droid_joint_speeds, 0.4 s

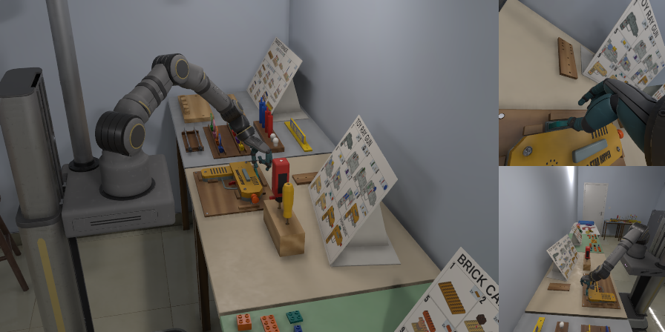R joints -53 61 -15 77 -34 46 111, 501 268 57, 0 0 -100, 76 -65 0, 17, tips 13 19 104, 13 61 105, 5 36 62. Torso joints 583. Base. Camera 111 -1297 901, 19 87 -46, 98 -22 -1

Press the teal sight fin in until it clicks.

[0.00, 0.07, 0.00, -0.04, 0.00, -0.02, 0.02, 0.79, 0.000, 0.000, 0.000, 0.000, 0.000, 0.000, 0.000, 0.000, 0.000, 0.000, 0.000, 0.000, 0.000]
